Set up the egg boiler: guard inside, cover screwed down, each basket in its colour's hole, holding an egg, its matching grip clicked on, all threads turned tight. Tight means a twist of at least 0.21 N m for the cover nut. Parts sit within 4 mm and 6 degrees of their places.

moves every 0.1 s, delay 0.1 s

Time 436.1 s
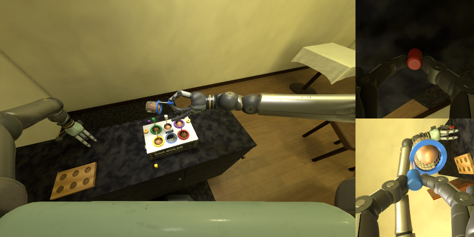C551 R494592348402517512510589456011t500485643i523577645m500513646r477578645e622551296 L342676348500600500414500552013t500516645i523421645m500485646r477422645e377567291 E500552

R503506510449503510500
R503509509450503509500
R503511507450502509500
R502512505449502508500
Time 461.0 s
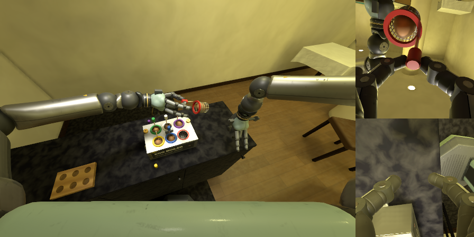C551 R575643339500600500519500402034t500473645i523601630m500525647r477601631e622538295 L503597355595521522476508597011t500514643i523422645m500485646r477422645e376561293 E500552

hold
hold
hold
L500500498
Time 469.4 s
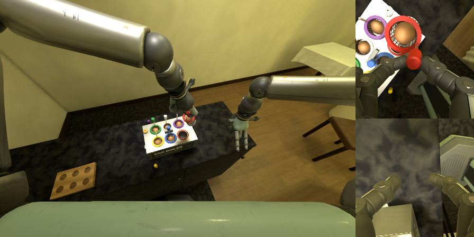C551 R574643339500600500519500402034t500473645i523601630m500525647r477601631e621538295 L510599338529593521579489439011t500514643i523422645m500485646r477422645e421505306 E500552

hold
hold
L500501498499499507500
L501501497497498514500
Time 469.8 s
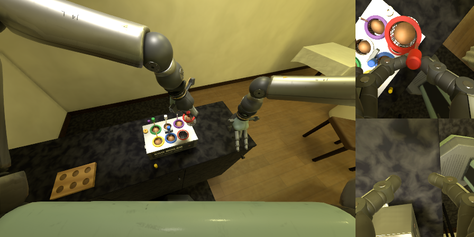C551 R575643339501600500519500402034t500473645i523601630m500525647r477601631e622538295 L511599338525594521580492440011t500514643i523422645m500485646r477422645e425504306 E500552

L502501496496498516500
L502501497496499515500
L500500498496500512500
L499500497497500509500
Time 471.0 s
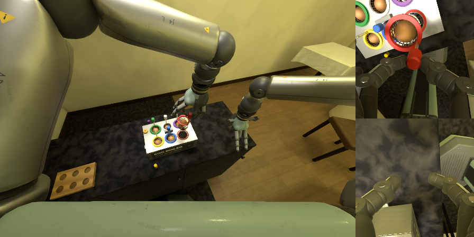C551 R574643339500600500519500402034t500473645i523601630m500525647r477601631e621538295 L514604340487599502599513502011t500514643i523422645m500485646r477422645e459508308 E500552

L501511511501451500500e515514504
L499511511501452500500e510514505
L496511512501451500500e505516507
L494511511501452500500e500514507
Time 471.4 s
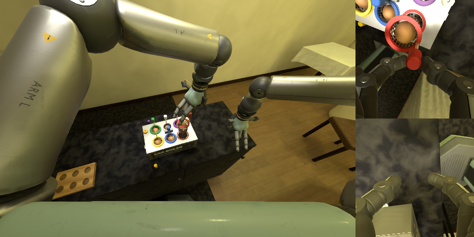C551 R574643339500600500519500402034t500473645i523601630m500525647r477601631e621538295 L514609346488599494571513569011t500514643i523422645m500485646r477422645e462514311 E500552

L491511510501452500500e494515509
L489510509501452500500e489512509
L487511507500451500500e483512509
L487511504500452500500e480511509
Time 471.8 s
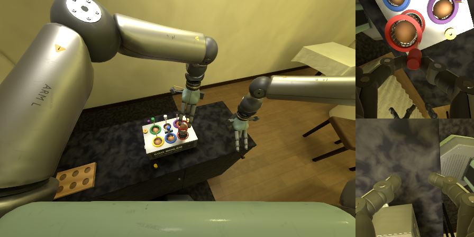C551 R574643339500600500519500402034t500473645i523601630m500525647r477601631e621538294 L510614350496599488506513599011t500514643i523422645m500485646r477422645e456520315 E500552

L486511501500452500500e475512509
L486510500500455500500e472513508
L489509499500464500500
L492507498500476500500
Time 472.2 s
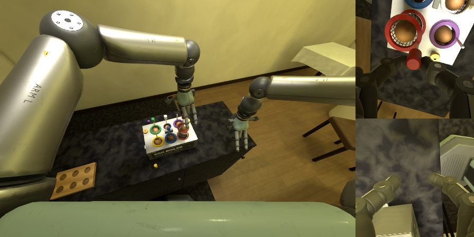C551 R574643339500600500519500402034t500473645i523601630m500525647r477601631e621538294 L506618351504599487444513582011t500514643i523422645m500485646r477422645e444525318 E500552

L496504497500488500500
hold
hold
hold
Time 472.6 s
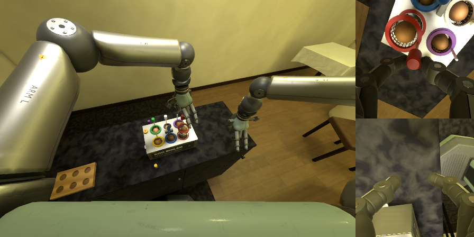C551 R574643339500600500519500402034t500473645i523601630m500525647r477601631e621538294 L505619351506599488435513575011t500514643i523422645m500485646r477422645e441527319 E500552

hold
hold
L497500499
L496500499
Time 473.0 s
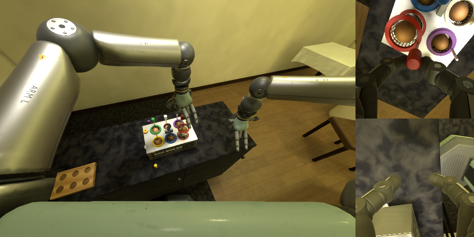C551 R574643339500600500519500402034t500473645i523601630m500525647r477601631e621538294 L505619351506599488436513575011t500514643i523422645m500485646r477422645e441527319 E500552

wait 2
L499500498
hold
L499501498
L499503499501498500500
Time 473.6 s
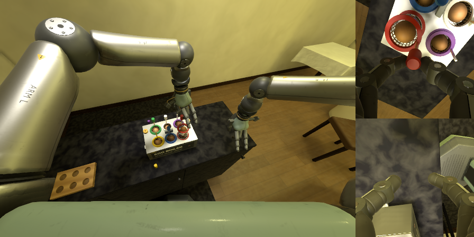C551 R574643339500600500519500402034t500473645i523601630m500525647r477601631e621538294 L504619351506599488436513575011t500514643i523422645m500485646r477422645e441527319 E500552

L499505499502497500500
hold
hold
hold
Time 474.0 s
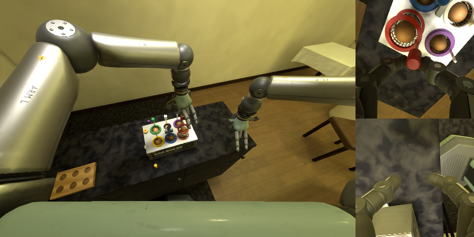C551 R574643339500600500519500402034t500473645i523601630m500525647r477601631e621538294 L504620351506599490434512574011t500514643i523422645m500485646r477422645e440528319 E500552

L499503498
L499507499499500500500
L498508499
L498506499
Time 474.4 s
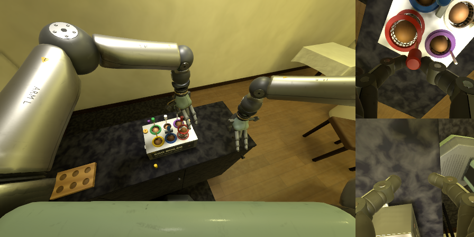C551 R574643339500600500519500402034t500473645i523601630m500525647r477601631e621538294 L504623351506599489434512574011t500514643i523422645m500485646r477422645e441529319 E500552

L499504498
hold
hold
hold
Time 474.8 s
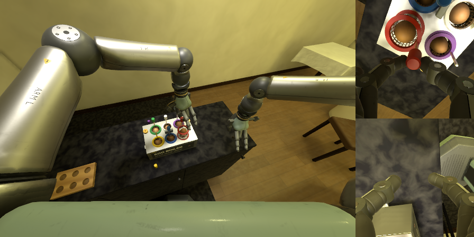C551 R574643339500600500519500402034t500473645i523601630m500525647r477601631e621538294 L504624351506599489434512574011t500514643i523422645m500485646r477422645e441530319 E500552

hold
L499507499
L499514499
L498517499
L498517500
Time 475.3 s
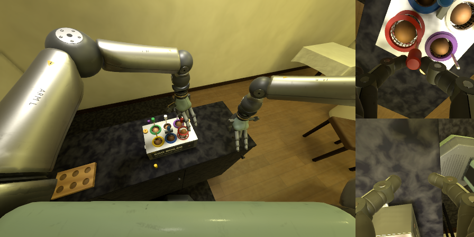C551 R574643339500600500519500402034t500473645i523601630m500525647r477601631e621538294 L504627351506599489434512574011t500514643i523422645m500485646r477422645e441533320 E500552

L499515499
L499512499
L499510498
L499509498
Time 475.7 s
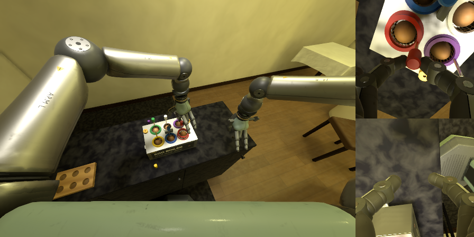C551 R574643339500600500519500402034t500473645i523601630m500525647r477601631e621538294 L504634351506599489433512574011t500514643i523422645m500485646r477422645e442536321 E500552

L498506498
L498503499
hold
L498501498
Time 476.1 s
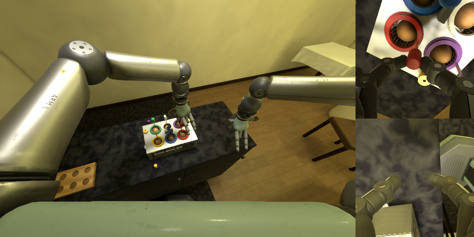C551 R574643339500600500519500402034t500473645i523601630m500525647r477601631e621538294 L504636351506599489434512574011t500514643i523422645m500485646r477422645e442537321 E500552

L498501498
L499501499
L499501499
hold
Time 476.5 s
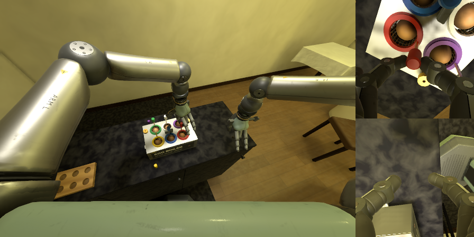C551 R574643339500600500519500402034t500473645i523601630m500525647r477601631e621538294 L504636351506599489434512574011t500514643i523422645m500485646r477422645e442538321 E500552

hold
L499499498
L499497497
L499495497
L499493498
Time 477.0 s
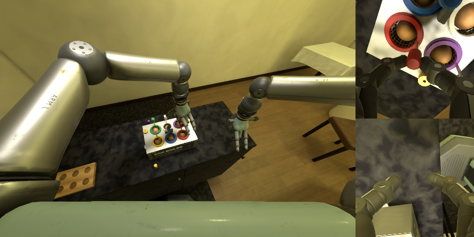C551 R574643339500600500519500402034t500473645i523601630m500525647r477601631e621538294 L504635351506599489434512574011t500514643i523422645m500485646r477422645e441537321 E500552

L499489499
L499485499
L499484498
L499486498e503487497
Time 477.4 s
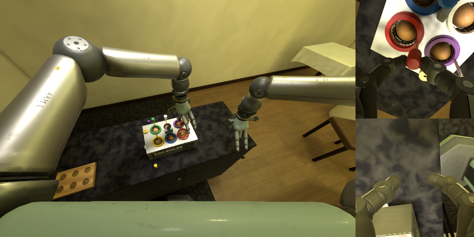C551 R574643339500600500519500402034t500473645i523601630m500525647r477601631e621538294 L504630351506599489434512574011t500514643i523422645m500485646r477422645e441534320 E500552

L499491499e503491498
hold
hold
Lt500470483m500548463
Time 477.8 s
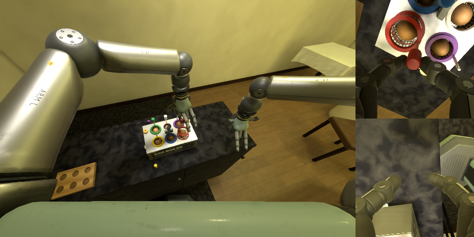C551 R574643339500600500519500402034t500473645i523601630m500525647r477601631e621538295 L504627351506599489434512574011t500514643i523422645m500485646r477422645e441531320 E500552

hold
L498498499
L498496499
L499495499
